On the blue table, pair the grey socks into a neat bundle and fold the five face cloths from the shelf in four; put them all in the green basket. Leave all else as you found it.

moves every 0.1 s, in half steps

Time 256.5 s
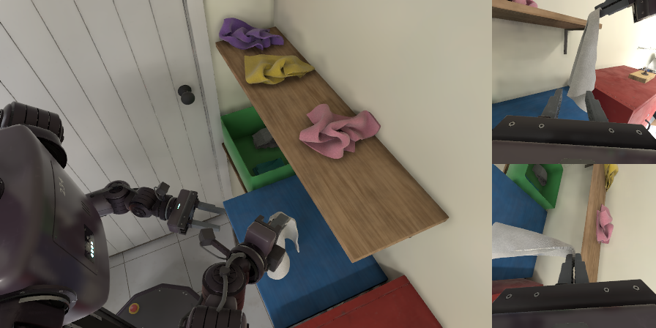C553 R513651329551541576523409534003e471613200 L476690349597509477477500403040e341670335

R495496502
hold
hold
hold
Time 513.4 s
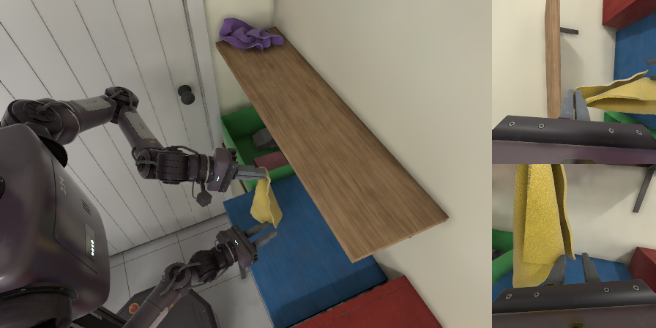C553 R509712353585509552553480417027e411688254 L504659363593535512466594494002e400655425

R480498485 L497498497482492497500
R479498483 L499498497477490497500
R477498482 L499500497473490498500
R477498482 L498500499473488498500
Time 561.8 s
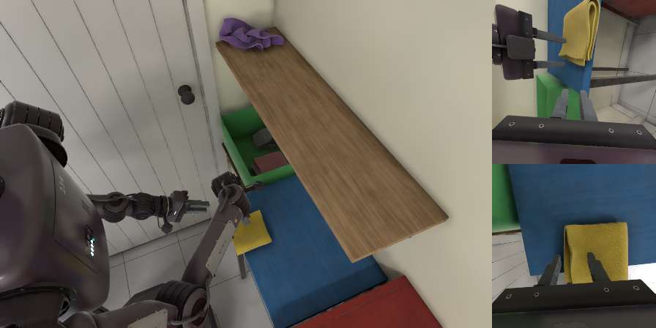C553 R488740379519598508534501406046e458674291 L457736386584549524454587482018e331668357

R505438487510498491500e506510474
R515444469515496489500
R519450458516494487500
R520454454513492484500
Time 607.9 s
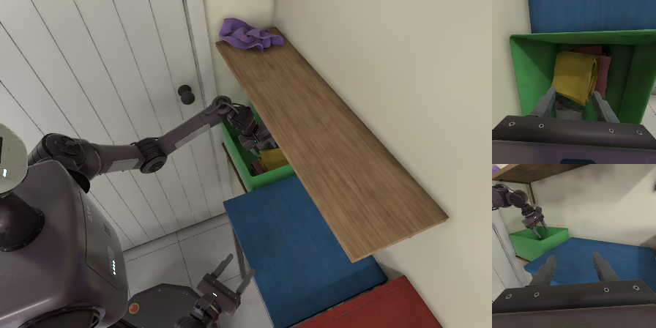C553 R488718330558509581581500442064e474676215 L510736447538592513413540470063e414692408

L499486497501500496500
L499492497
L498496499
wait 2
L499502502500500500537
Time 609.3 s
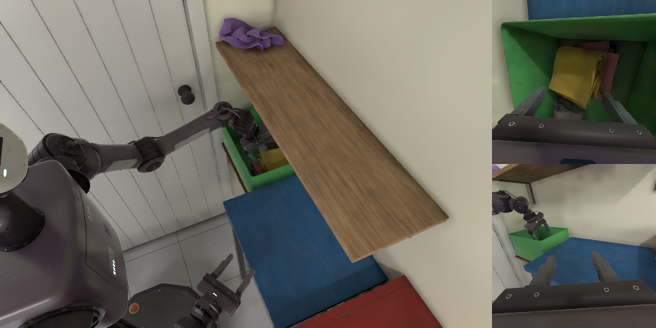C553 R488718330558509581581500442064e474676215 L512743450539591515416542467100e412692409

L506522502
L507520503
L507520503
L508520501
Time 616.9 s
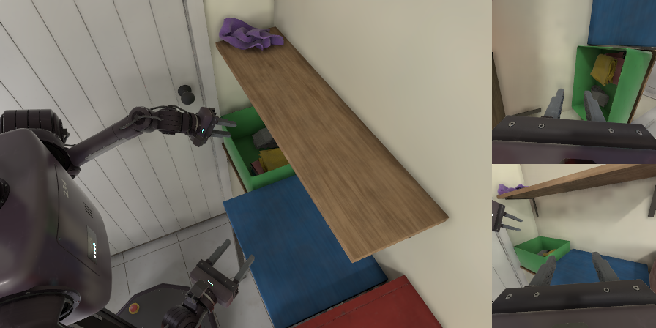C553 R488692330558509581581500442064e474652215 L481690433579553531451585480034e354679392

R496456499e500458500 L498456499e502460501
R496458499e500458500 L498458499e502460501
R499460497e502458501 L498458499e502458501
R499458497e502458501 L499458497e501458503
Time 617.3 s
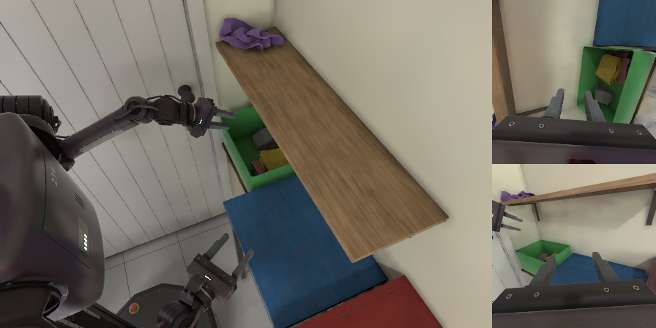C553 R488683330558509581581500442064e474642214 L481681433579553531451585480034e354670392

R498458499e502458501 L499458497e501460503
R498460499e500460500 L496458499e502460501
R498460499e500460500 L496458499e502460501
R498460499e502460501 L498460499e502460501
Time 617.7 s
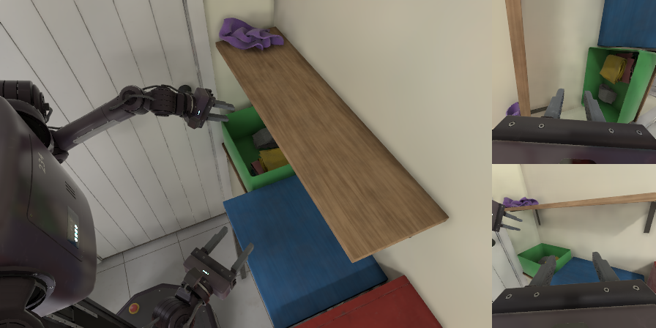C553 R488674330558509581581500442064e474634215 L481672433579553531451585480034e354661392

R498466499e501462503 L498466499e501460498
R498478499e500470504 L498476499e500468496
R499488497e501484503 Le501484498
R499496497
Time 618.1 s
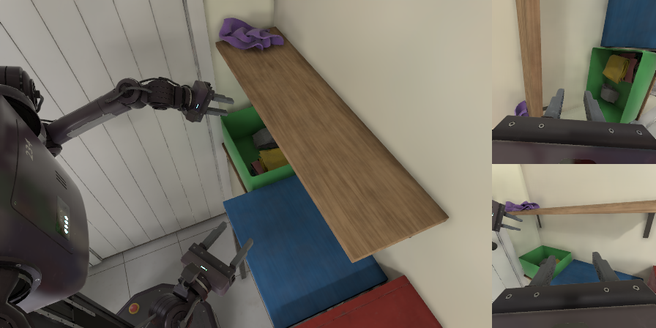C553 R488669330558509581581500442064e474628215 L481667433579553531451585480034e354654391

hold
hold
hold
L489474500501498496497
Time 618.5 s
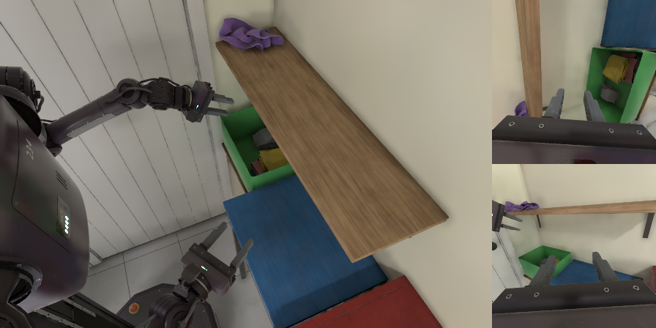C553 R488669330558509581581500442064e474628215 L480667433579553532451585480034e354654391

L480450501505496493500
L472430506506492490500
L471414514508488486500
L477410521509488484500
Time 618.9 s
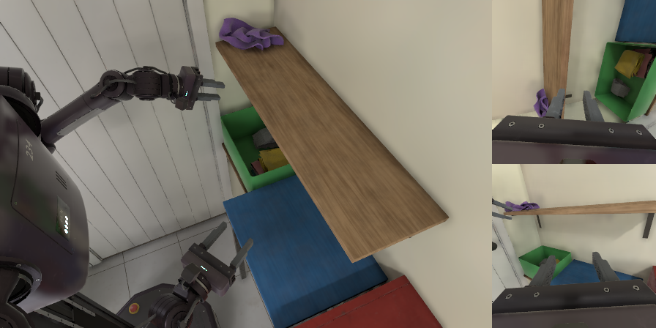C553 R488669330558509581581500442064e474628215 L475650436581544540461590482031e350653390

L483416526507488483500
L487422532504488489500
L492426536501490496500
L507430546497490503500
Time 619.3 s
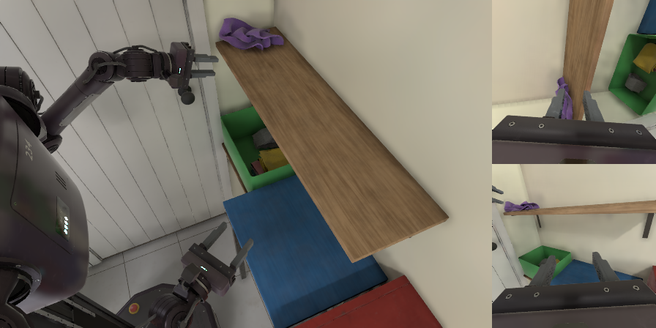C553 R488669330558509581581500442064e474628215 L473634443580538547467593481031e353652395

L521434560494490510500
L531442568492488514500
L536452571490488513500
L540472566489490517500e573412592
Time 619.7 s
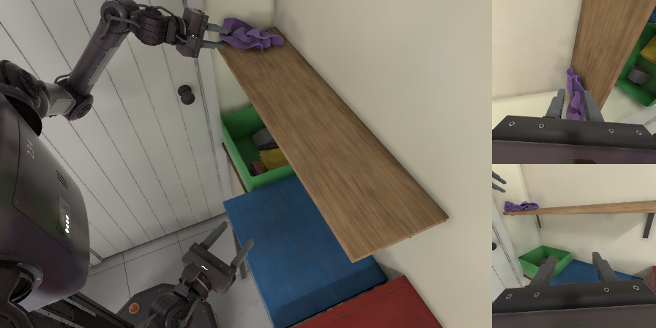C553 R488669331558509581581500442064e474628215 L481623459571548551461588472031e373641418

L541488559486492518500e556398581
R495498496 L537498558485490520500e560408561
L540506555483490521500e583434535
L547510549484494519500e589446519
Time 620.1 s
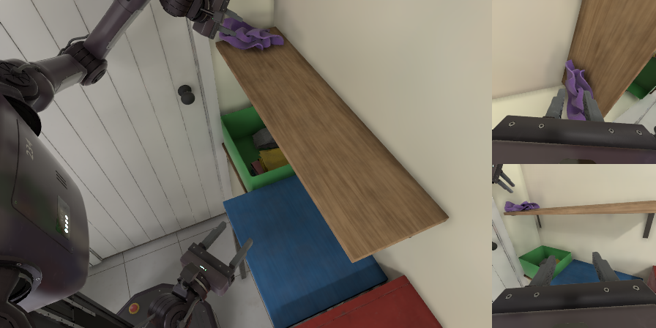C553 R488669330558509581581500442064e474628215 L490623472559565549450576458031e387623432

L550512542484496517500e584448510
L541510532488496514500e566450507
L529506520492498510500e549466500
L514502508498498506500e531484497
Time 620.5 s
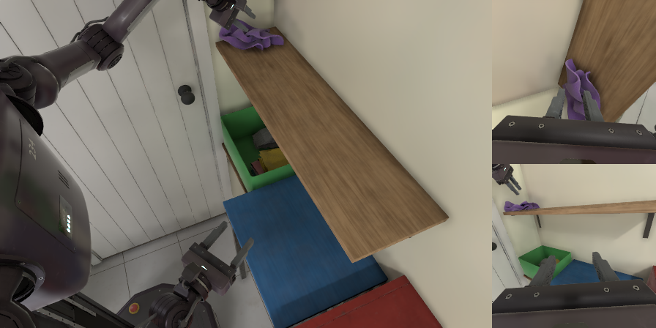C553 R488669331558509581581500442064e474628215 L498626480550574544444567451031e401613434

hold
hold
hold
hold
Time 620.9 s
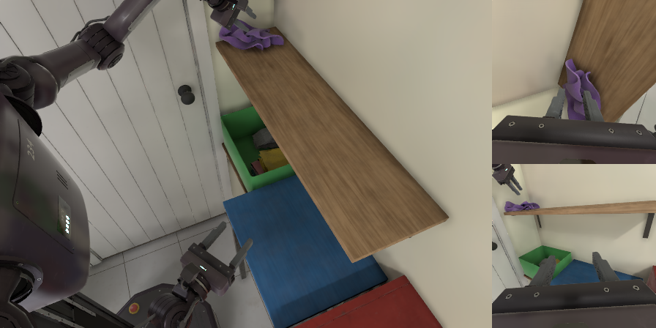C553 R488669330558509581581500442064e474628215 L499626480550574545444567451031e402612433

hold
hold
L500498496
hold
hold
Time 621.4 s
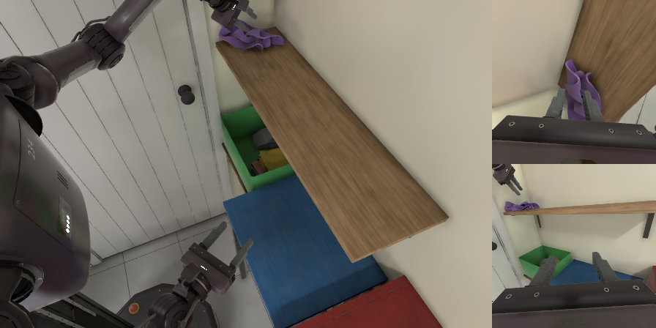C553 R488669330558509581581500442064e474628215 L499626480550574545444567451031e402612433

L499496497503504503491
L500498496508508507500
L499498493512512513500
L499498493517516517500
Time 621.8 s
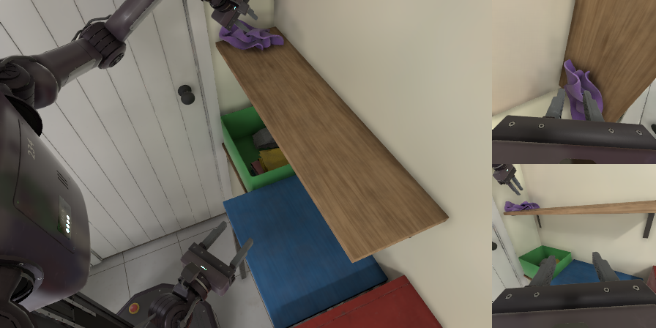C553 R488669331558509581581500442064e474628215 L499626479548575546436566460024e403611433

L498498495519518518500
L499498493517518517500
L498498495517516517500
L500500496519516518500
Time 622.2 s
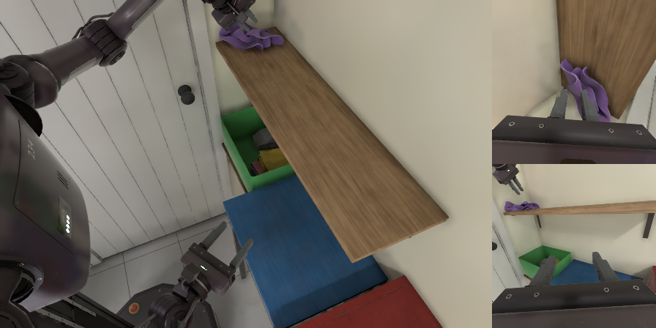C553 R488669330558509581581500442064e474628215 L499626479543575550423560478022e404610433

L500500494519518516500
L500500494517518516500
L500500496517516517500
L500500496519516518500
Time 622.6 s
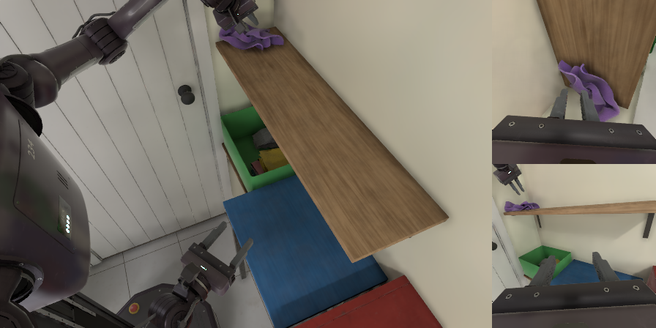C553 R488669330558509581581500442064e474628215 L500627478541573555414551496022e405609434

L500502494519516518500
L500500496517516517500
L500498496517518517500
L500500496516516519500
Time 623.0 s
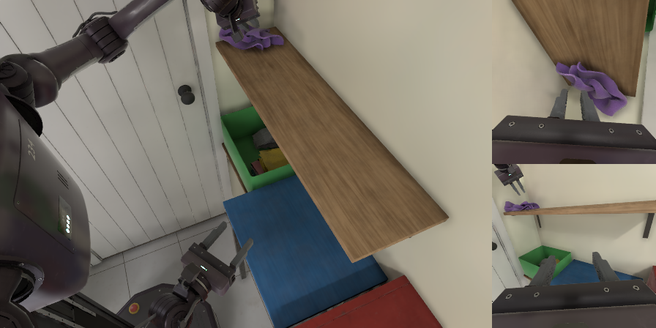C553 R488669330558509581581500442064e474628215 L500628478538571559408537514022e405608434

L500502496515514521500
L500502494513514522500
L500504494512514524500
L502504494512514524500
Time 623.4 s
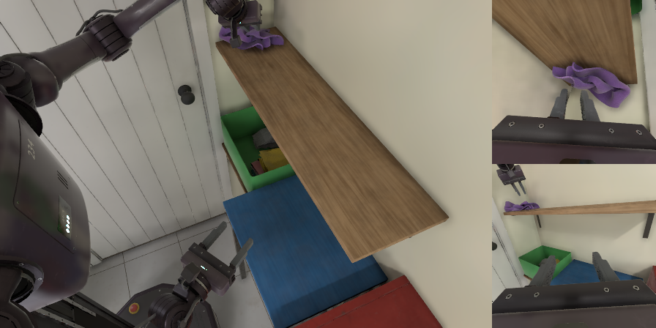C553 R488669330558509581581500442064e474628215 L501629478532571563405519527022e409606433

L502504494512514524500e518478499
L502504494513514522500e513468501
L500504496513514522500e513472499
L500504496512514524500e519474495
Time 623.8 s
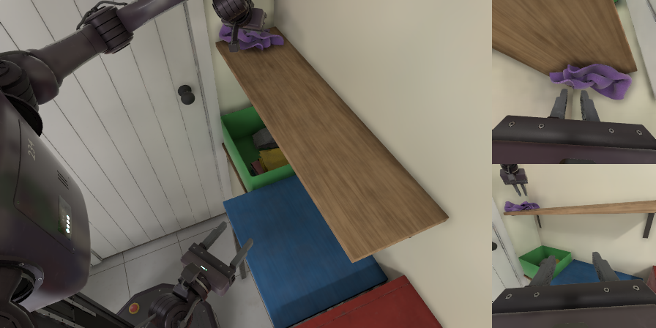C553 R488669330558509581581500442064e474628215 L502630477526571566407499538022e411601433

L502504494512514524500
L501504496513514522500e518484492
L501506496514514523500
L501504498514514523500
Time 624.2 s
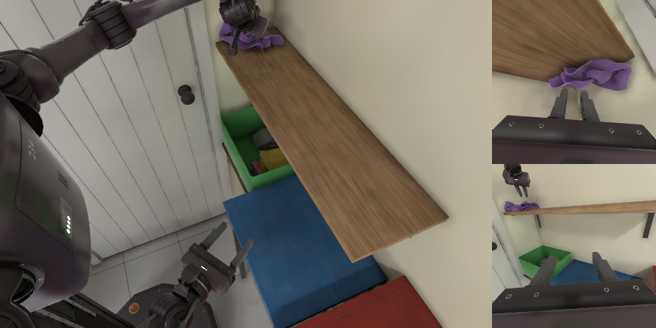C553 R488669330558509581581500442064e474628215 L503632477521568571414478546022e415597432

L501504498512514524500e519488495
L501506498510514523500
L501506496509514525500e523478492
L501508496507514526500e525466491
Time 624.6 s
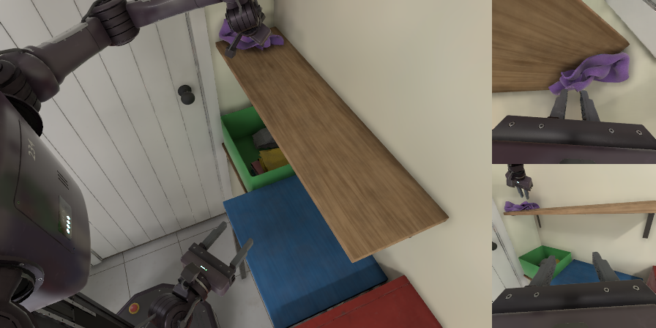C553 R488669330558509581581500442064e474628215 L503634477516566574426459553022e418594430

L501504498505512526500e527464485
L499506497504512527500e531472482
L499506497504512527500e533478481
L499506497504512527500
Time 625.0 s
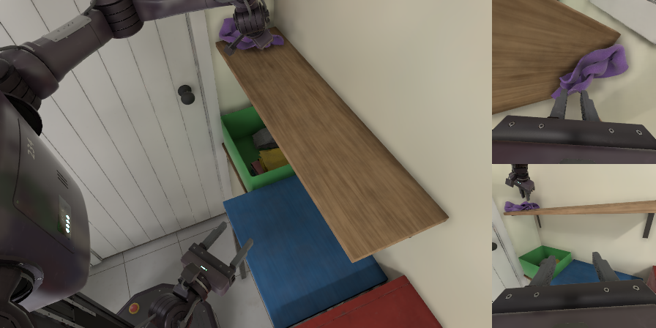C553 R488669330558509581581500442064e474628215 L504635477509566575441443557022e423587427

L498506499505512526500e530484480
L500506500505512526500
L501506498505512526500
L499508497504514527500
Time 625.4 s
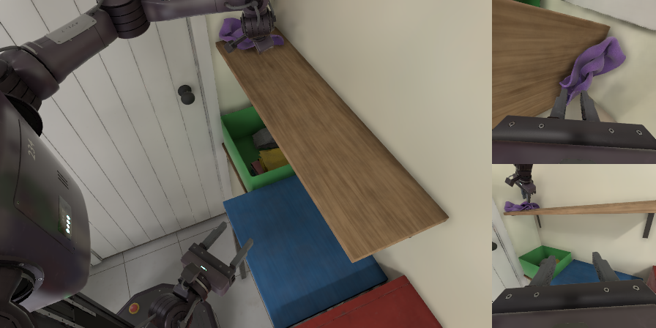C553 R488669330558509581581500442064e474628215 L505637478503564576460431560022e429585423

L498508499504514527500
L500508500505512526500
L498508499506510524500
L498506499504510521500
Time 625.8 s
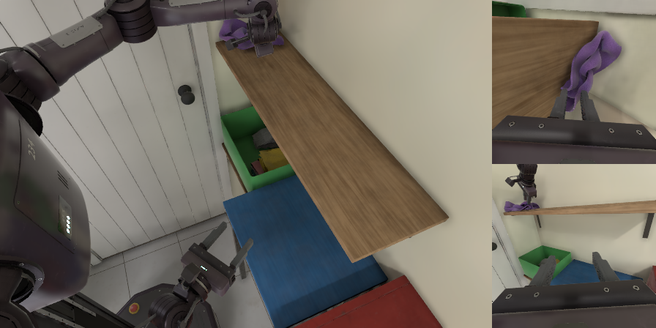C553 R488669330558509581581500442064e474628215 L505640478497562579480423560022e433586420

L499504497504508517500
L498502499502506512500
hold
hold
hold
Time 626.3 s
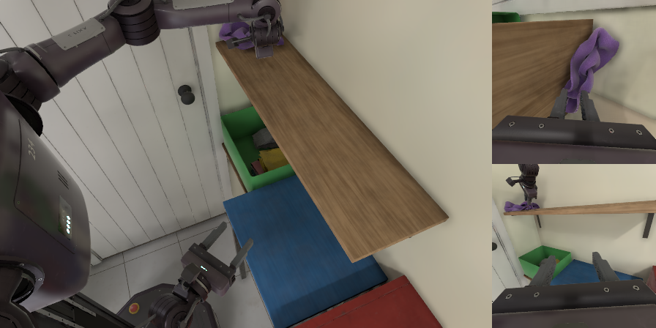C553 R488669330558509581581500442064e474628215 L505640478496561579487421560022e435586418

hold
hold
L493498497
hold
hold
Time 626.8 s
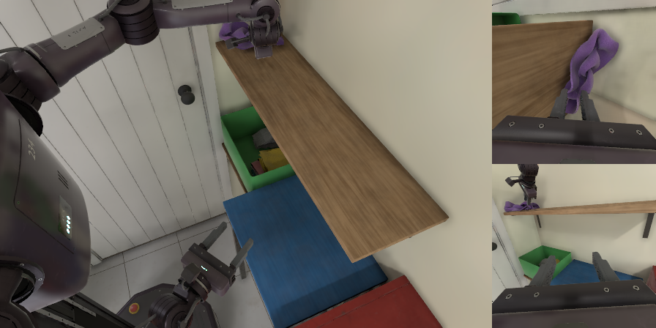C553 R488669330558509581581500442064e474628215 L505640478496561579487421560022e435586418

hold
L496500499500498500504
L496504499
L496508499502498501500
L496510500502498501500
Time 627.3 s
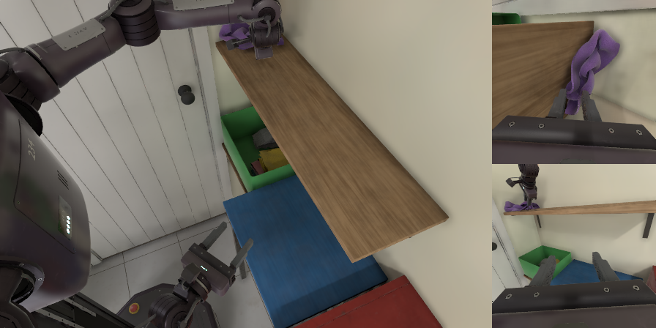C553 R488669330558509581581500442064e474628215 L505641478495560580487420559026e436587417

L495510502500496500500
L493510501
L494508500500498500500
L494506504500496500500
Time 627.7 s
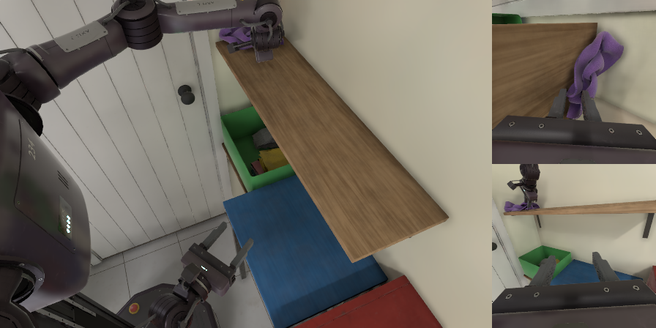C553 R488669330558509581581500442064e474628215 L504644479493560580486420559026e437588416

L496506505500496500500
L494508504
L493506506
L494504509500498500500
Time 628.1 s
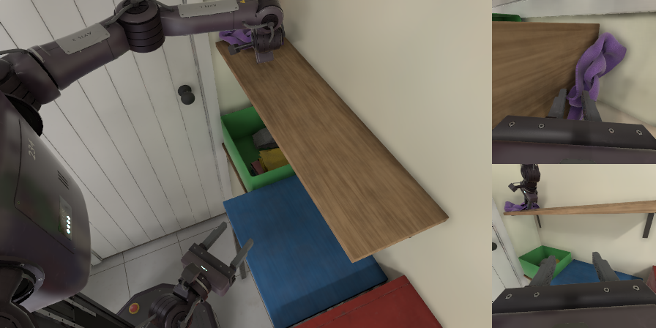C553 R488669330558509581581500442064e474628215 L504646481491560579485420559026e438589416

L494502509
L495502507
L494500509
L494500509
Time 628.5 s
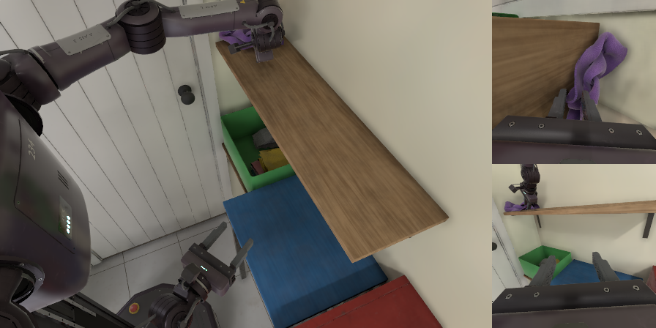C553 R488669330558509581581500442064e474628215 L504646483490560579484420559026e438590415

L494500509
L494500509
L494498509
L494498509
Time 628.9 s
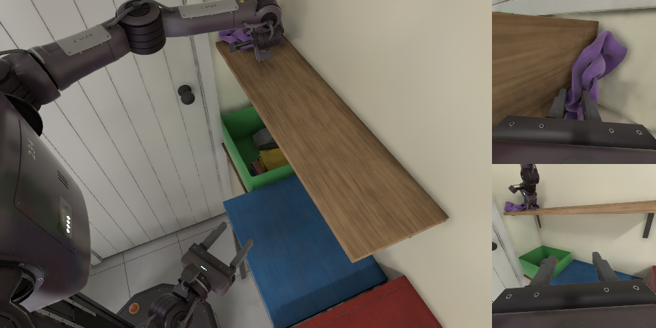C553 R488669330558509581581500442064e474628215 L503647486490560579484421559026e438590415

L494498509
L495498507
L496498505
hold
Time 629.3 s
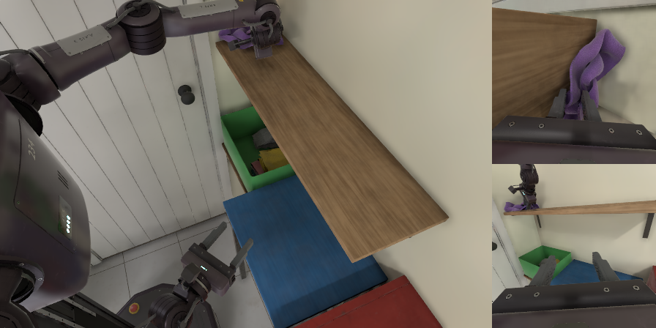C553 R488669330558509581581500442064e474628215 L503647488490560579484421559026e438590415

hold
L494496498500500500490
L494496498500500500490
L494498498500500500490
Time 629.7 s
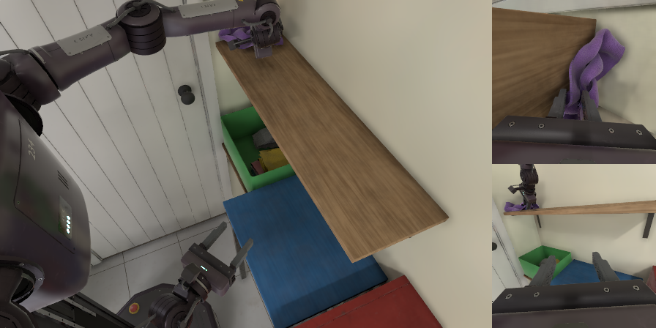C553 R488669330558509581581500442064e474628215 L503647488490560579484421559021e438590415

hold
L495498496500500500492
L497498497500500500492
L496498499500500500492
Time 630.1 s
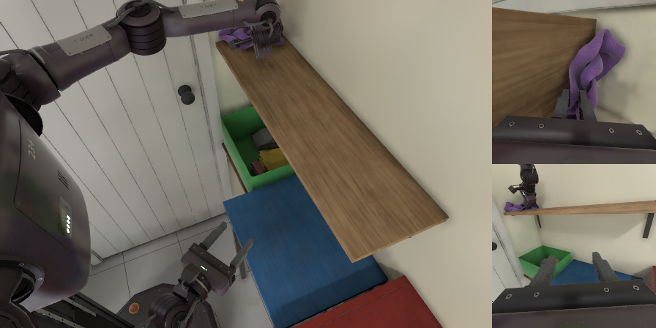C553 R488669330558509581581500442064e474628215 L503647488490560579485421559012e439590415

hold
L494498498501500498495
hold
hold
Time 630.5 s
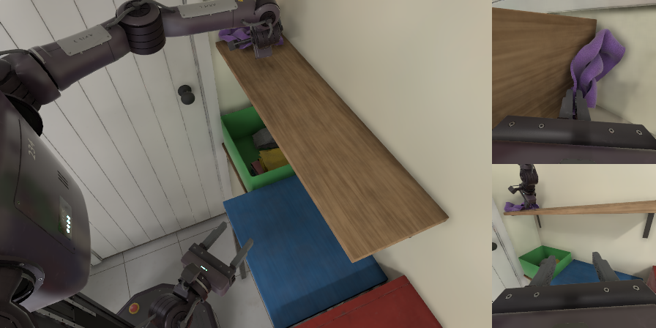C553 R488669330558509581581500442064e474628215 L503647488490560579484420559003e438590415

hold
hold
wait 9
L497484480501502498500
L499470465500504496500
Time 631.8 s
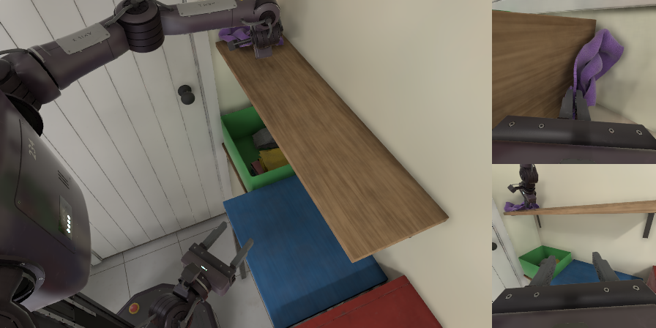C553 R488669330558509581581500442064e474628215 L504645485492560580484420558003e437589416

L499464461499504493500
L499464459497504490500e490472509
L502464458497502490500e496452494
L499464461498498484500e496442494
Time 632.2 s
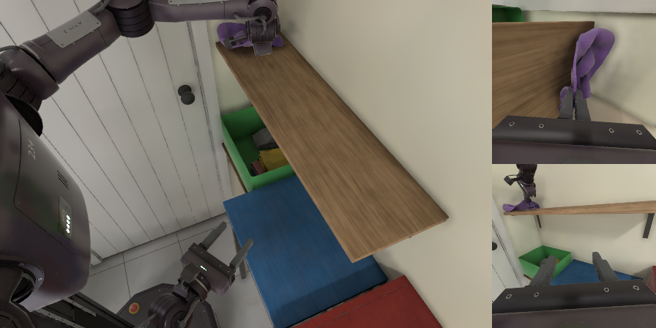C553 R488669330558509581581500442064e474628215 L504637477499561579480423560003e433582419

L496466462496494477500e485448500
L493472465494492472500e477460508
L492472467492492471500e477468510
L492472471494492472500e477472508
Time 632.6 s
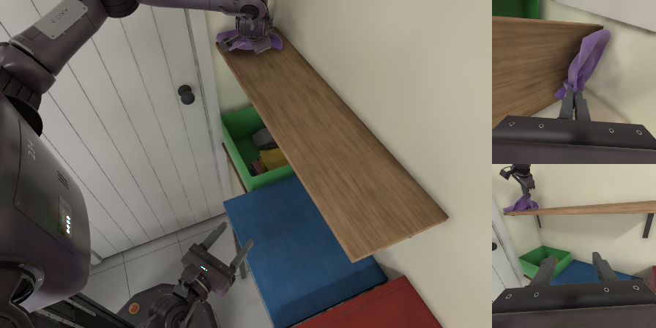C553 R488669330558509581581500442064e474628215 L504631469508564577461431561003e428571421

L495474474494492472500e478474506
L495476474495492470500e475474507
L495478474495494470500e475476507
L493480474494494472500e476478506
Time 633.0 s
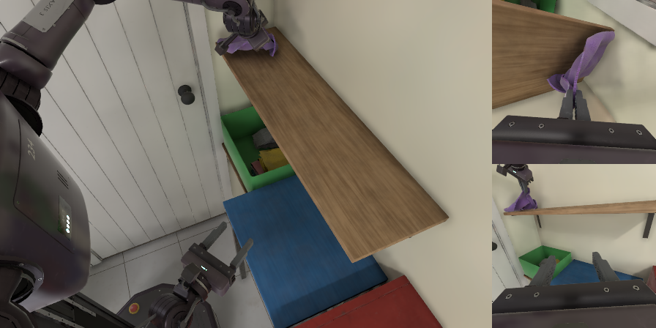C553 R488669330558509581581500442064e474628215 L503626464518564575444444561003e421565424

L493482474494492472500e478486506
L493482474495492470500e479494509
L494484472495492470500
L494484467491492473500e480492507
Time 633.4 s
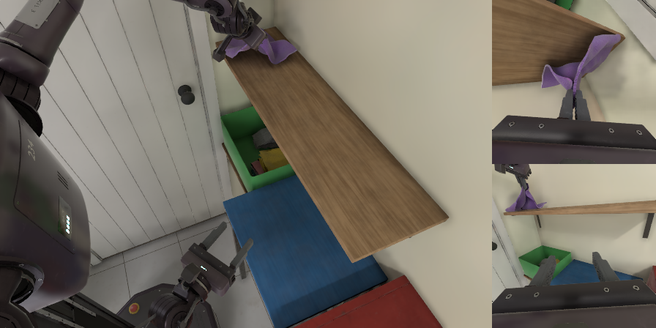C553 R488669330558509581581500442064e474628215 L502623458528562573430461559003e415563426

L492484467489494474500e481484503
L493484465486494475500e479488504
L493488465484494474500e477498508
L493488463484494474500
